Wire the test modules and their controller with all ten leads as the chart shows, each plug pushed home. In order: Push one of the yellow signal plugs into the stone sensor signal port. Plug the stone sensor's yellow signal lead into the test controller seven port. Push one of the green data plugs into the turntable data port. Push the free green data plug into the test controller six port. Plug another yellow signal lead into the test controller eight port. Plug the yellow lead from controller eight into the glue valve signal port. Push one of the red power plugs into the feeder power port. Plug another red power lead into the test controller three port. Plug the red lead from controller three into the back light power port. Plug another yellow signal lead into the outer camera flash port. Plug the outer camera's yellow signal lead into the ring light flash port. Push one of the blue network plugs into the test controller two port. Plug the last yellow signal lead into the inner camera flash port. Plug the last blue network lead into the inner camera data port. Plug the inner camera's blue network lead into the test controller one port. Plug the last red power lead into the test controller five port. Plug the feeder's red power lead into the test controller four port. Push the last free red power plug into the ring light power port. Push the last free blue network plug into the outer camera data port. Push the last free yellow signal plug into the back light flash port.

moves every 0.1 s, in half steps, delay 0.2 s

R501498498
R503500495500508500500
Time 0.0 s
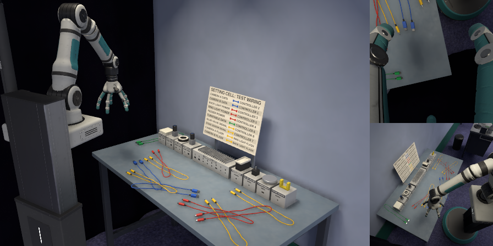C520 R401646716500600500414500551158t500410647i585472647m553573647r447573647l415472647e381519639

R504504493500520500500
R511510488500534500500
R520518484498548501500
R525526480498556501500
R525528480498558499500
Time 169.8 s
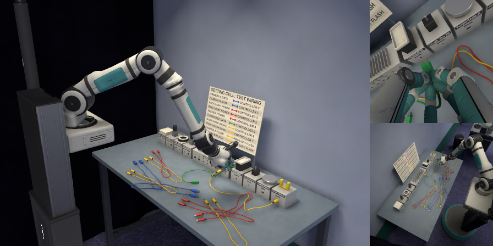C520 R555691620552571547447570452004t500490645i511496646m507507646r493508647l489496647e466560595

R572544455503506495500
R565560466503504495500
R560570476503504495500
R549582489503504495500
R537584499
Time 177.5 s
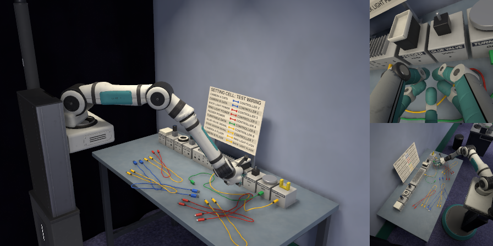C520 R562707625534558574484581444017t500483646i514495645m509513645r490514645l486495645e476594587

R421482565482454497500m501501501
R421482565482454495500
R421482565483454493500
R423482565484452490500
R427484562484452490500
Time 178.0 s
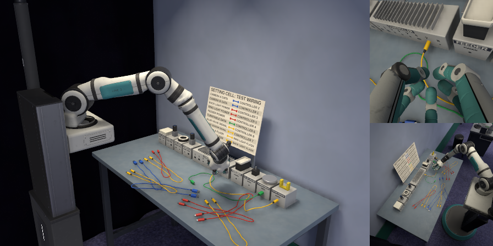C520 R542703642506570571513570430021t500481646i517494646m511515646r489515647l483494647e474581597

R447488545487460491500
R468492526491472492500
R486496510494486495500
hold
hold
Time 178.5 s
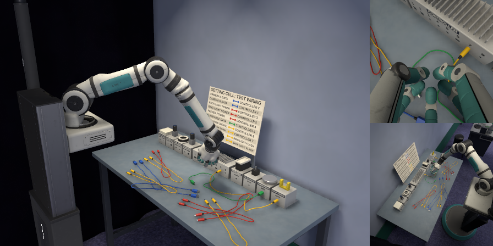C520 R528700654490578562542560432021t500481646i517494646m511515646r489515647l483494647e471572608

hold
B500498500
B500492500
B500483500
R501498496 B500473500
B500465500
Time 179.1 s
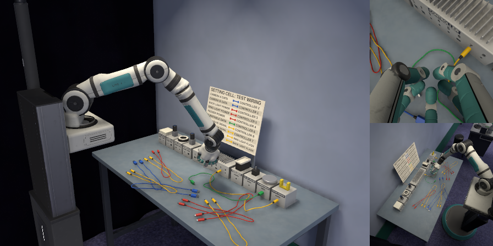C520 R528700654490578561542559432021t500481646i517494646m511515646r489515647l483494647e472572607

B501457500
B501450500
B501444500
B500439500
B500435500
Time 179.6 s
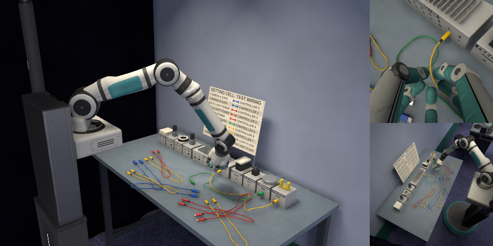C520 R541700638490578562542559432021t500481646i517494646m511515646r489515647l483494647e484572592

B500433500
B501432499
B501432499
B501433500
B500435500
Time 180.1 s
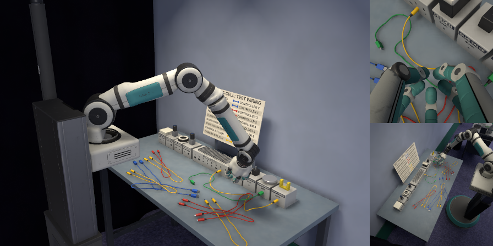C520 R563700611490578562542560432021t500481646i517494646m511515646r489515647l483494647e506572565

B500439500
B500444500
B500451500
B500458500
B501465500
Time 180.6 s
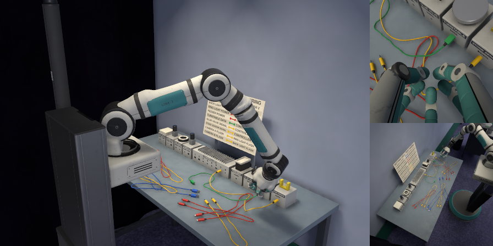C520 R584700585490578562542560432021t500481646i517494646m511515646r489515647l483494647e527572539

B501474500
B500483500
B500492500
hold
hold
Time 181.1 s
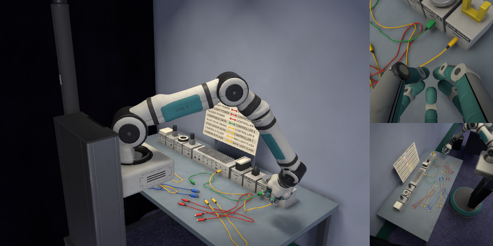C520 R595701572489578562542560432021t500481646i517494646m511515646r489515647l483494647e538572526

hold
hold
R493496504497488497500
R482494516492476494500
R466496533486460489500
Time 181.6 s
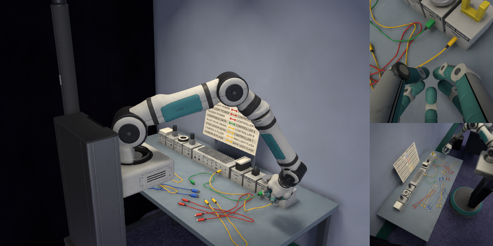C520 R595700572490578562542560432021t500481646i517494646m511515646r489515647l483494647e538572526

R454498547484450488500
R446498558484444488500
R441498561484444490500
R439500562483442491500
R437502563484442490500
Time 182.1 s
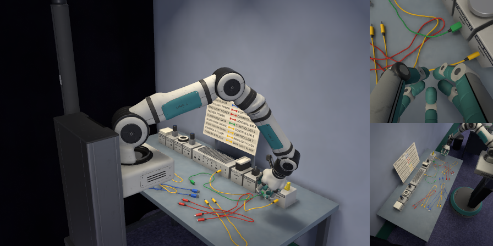C520 R586700581476586546570548447021t500481646i517494646m511515646r489515647l483494647e536569536

R438502565484442490500
R438502565484444490500
R438502565486444489500
R437502563486442489500
R437502563486442489500
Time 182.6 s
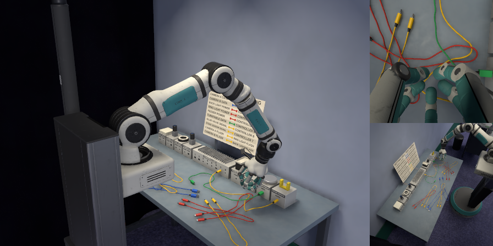C520 R570701597468593517593535485021t500481646i517494646m511515646r489515647l483494647e528568554

R435504563488444489500
R435506563488444489500
R437506561488442489500
R437506561488442487500
R437506561490444486500
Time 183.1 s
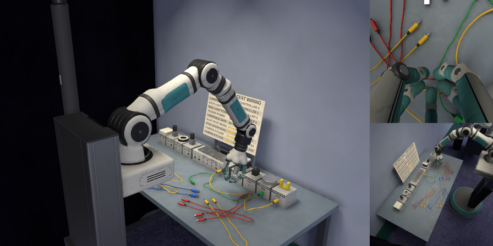C520 R553703614476597490591526531021t500481646i517494646m511515646r489515647l483494647e516569572

R435504563490444486500
R435504561490444486500
R435508561489444484500
R437508561489444484500
R435508561489444484500
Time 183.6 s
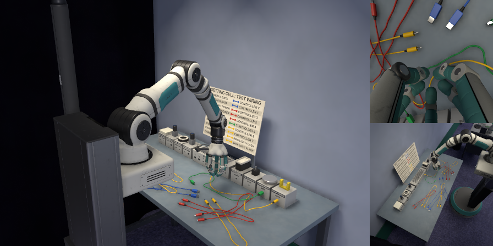C520 R537705631498596472566522572021t500481646i517494646m511515646r489515647l483494647e500572587

R434508559491444484500
R434510559490444482500
R434510559490444482500
R434514559490444482500
R436514557492444480500
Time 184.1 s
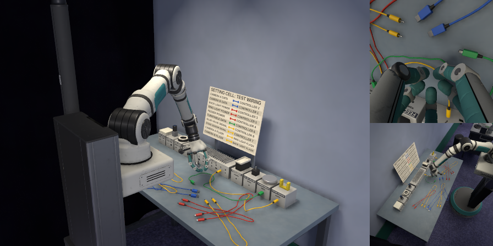C520 R521708648528591469525524594021t500481646i517494646m511515646r489515647l483494647e481578598

R441516553491444478500
R445518548491446478500
R462518532490458482500
R478514517494472487500
R493506504496486495500
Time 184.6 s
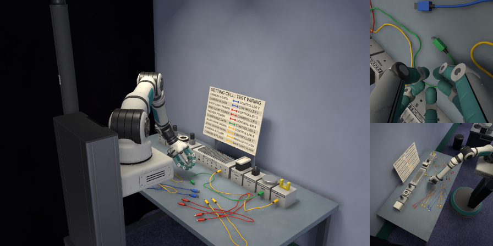C520 R505712664557580483481533593021t500481646i517494646m511515646r489515647l483494647e463587604

hold
hold
R499498496502500499500
hold
hold
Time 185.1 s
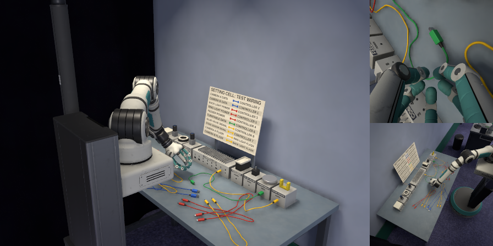C520 R503714667563576488471537588021t500481646i517494646m511515646r489515647l483494647e460591605

hold
hold
R501498496
R502498493
hold
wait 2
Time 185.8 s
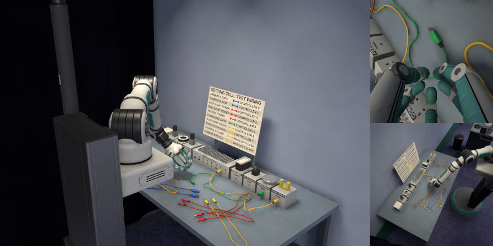C520 R503714666564576489471537588021t500481646i517494646m511515646r489515647l483494647e460590605

R509518474500502500500t500498500i502499500m501502500r499501500l498499500
R519538452500506500500
R523550443500508500500
R519546446500506500500r500501500
R514536462500504500500
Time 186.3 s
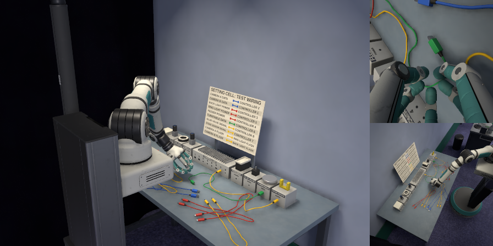C520 R505718661563576487473537589023t500480646i518494646m511516646r488515647l481494647e461591605

R505526482
R501514496
R499506498
hold
Rm504504502
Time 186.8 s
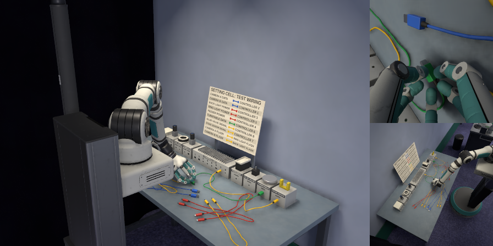C520 R508727654563576485476537590022t500480646i519494646m510514645r488516647l481494647e463595605

Rt500501500i499500500m503502502r501499500l502501500
Rt500505500i496502500m500499502r503496500l505502500
Rt500508500i493503500m498496502
Rt500505500i496502500m499498502r503496500l505502500
Rt500505500i495501500m499497501l505502500
Rt500502499i499500499m499499499r501498499l502500499
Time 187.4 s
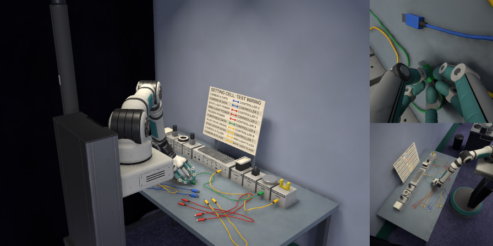C520 R508728654563577485476537590015t500484647i516495647m508511646r490514647l484495647e463596605

R501502498t500506497i493502497m496494496r505494496l507502496
Rt500510495i489504494m493490493r508489493l511503493
Rt500512494i487505493m491489492r509488492l512504493
Rm491489492
hold
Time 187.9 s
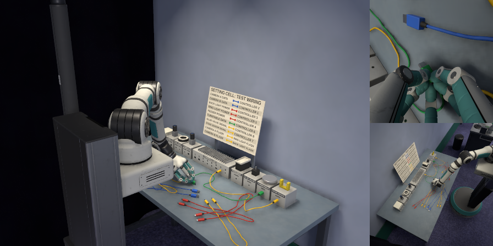C520 R508728654563576485476537590010t500486647i509496645m507509646r492510646l490496645e463596605

Ri492503495
R501504498
hold
R501502496
R501500496
R501494496
R501486496
R499474498
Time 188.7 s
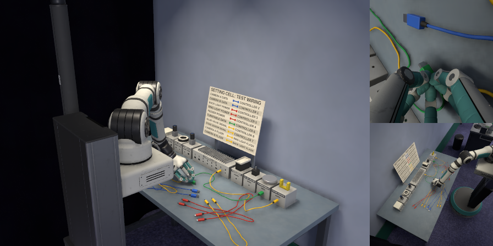C520 R508727654563576485476537590008t500488646i507497644m508509646r492509646l491496644e463596605

R499460498
R499448498
R499438498
R499436498
R499456496
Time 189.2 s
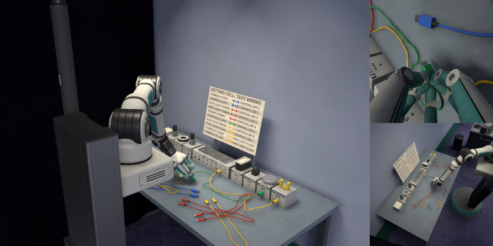C520 R508720654563576485476537590007t500489646i507498644m508509646r492509646l492497644e463589604

hold
Rt500503499i501500500m496496497r503497498l501501500
Rt500502499m496497498r503498499l500501500
Rt500502499i501500501l500501500
Rt500504497i499501499m495494496r504496497l502501498
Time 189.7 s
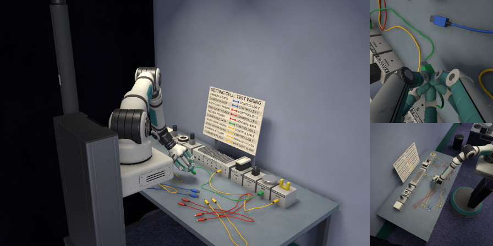C520 R508711654563576485476537590007t500488646i507497644m508509646r492509646l492497644e463581603

Rt500507495i494503496m492490493r507492493l507503495
Rt500509495i492503495m492489492r508491493l509503495
R501494498499496502500t500501501i502499503m499500500r500501501l498500503
R504486499496486507500t500501500i501500501m497497498r502498499l499500501
R506476500489476514500t500505497i496502498m493492495r506493496l505502497
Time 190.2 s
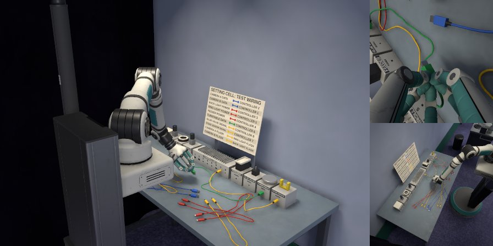C520 R508711654563576485476537590007t500488646i508497644m508509647r492509646l492497644e463581603

R510472505481464520500t500502499i502500501m499499499r501499499l500500501
R513474509475456522500t500503499i499500500m497497498r503498498l502501500
R518478511473452523500t500507497i494502497m494492495r506493495l507503496
R518484511470452519500t500511494i489504493m491487491r509489492l512504492
R519486513470452517500t500511494i489504493r509489492
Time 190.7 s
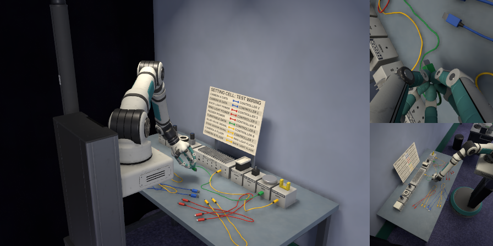C520 R510707656555583490449543575010t500487647i509497646m507510647r492510647l491497646e467573600

R519490513469452514500r509489492
R521492515467450510500
R520496517467450508500
R522498516466452504500
R521502515465452500500
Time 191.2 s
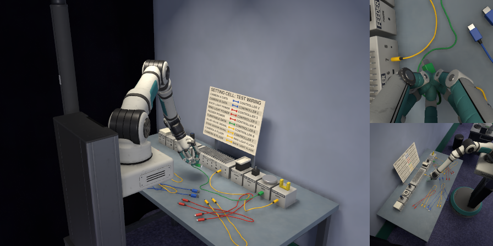C520 R515704660547587488418548531007t500489646i507498644m508509647r493509646l492497645e472574599

R520506517466450498500
R520510519467450495500
R522514518468450491500
R524520518467450487500
R524526518468452484500
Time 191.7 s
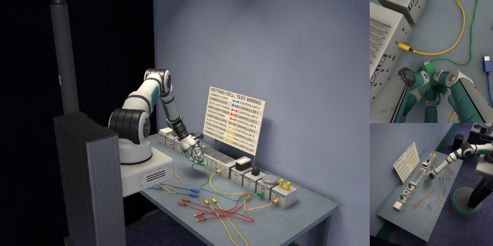C520 R521706665553583483416549476007t500489646i507498644m508509647r493509646l492497645e473584602

R527536519472452483500
R530548522473450481500m490488491
R528556523478454482500
R522554516485468486500
R516540510493480490500
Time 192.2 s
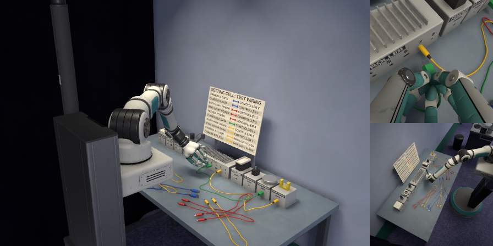C520 R528714671570570488444544430007t500489646i507498644m508509647r493509646l492497645e471601604

R507520502
R502502499499496498500
hold
hold
hold
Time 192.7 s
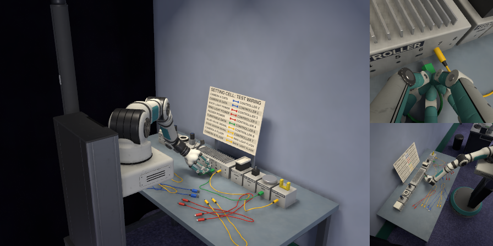C520 R532723674577564495461541418006t500489646i507498644m507509647r493509646l492497645e471613603

hold
R501500502496498495500
R502500506490496488500
R504502507487494485500
R506500507488492487500
R506500505493494492500
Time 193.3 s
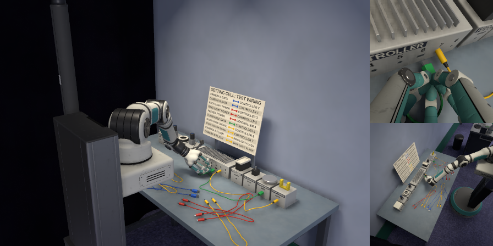C520 R533723675579560494463540416006t500489646i507498644m507509647r493509646l493497645e470618603

R507498504
R509496503
R509496503
R509494503
Rl511503493
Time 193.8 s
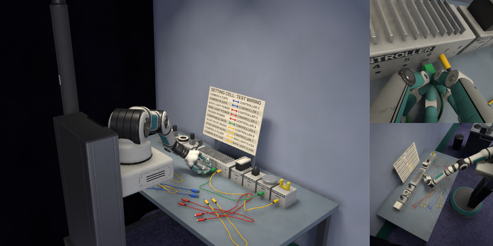C520 R534724677583555493469537412007t500489646i507498644m507509647r492509647l492498645e469627600

R506496500
hold
hold
R503496497
R498496494
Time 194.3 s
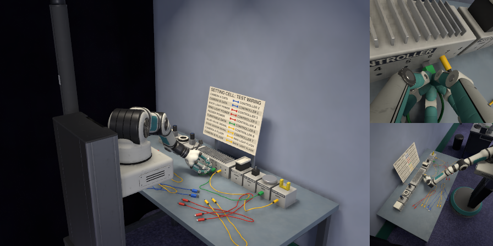C520 R534724678583555493469537412007t500489646i507499644m507510647r492510647l493498645e469629600

R495494491
R495494489500500500500
hold
R498496494
hold
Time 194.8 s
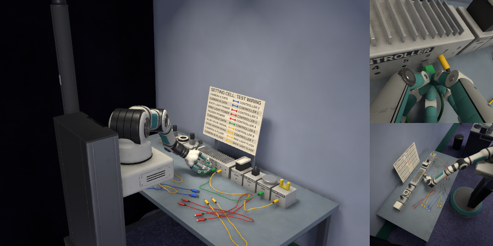C520 R534723677583555494469537412007t500489646i507498644m507509647r492509647l493498645e469625601

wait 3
R501494498
R502492499
R504492501
R506496500
R507498502
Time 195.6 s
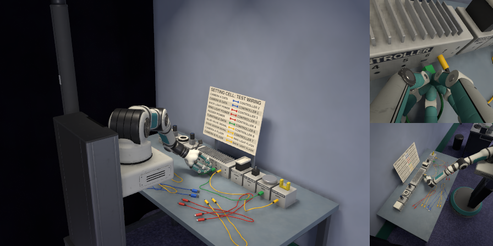C520 R534723677583555494469537412007t500489646i507498644m507509647r492509647l493498645e469625601

R507496502
R504496501
hold
hold
R502496499505488490500
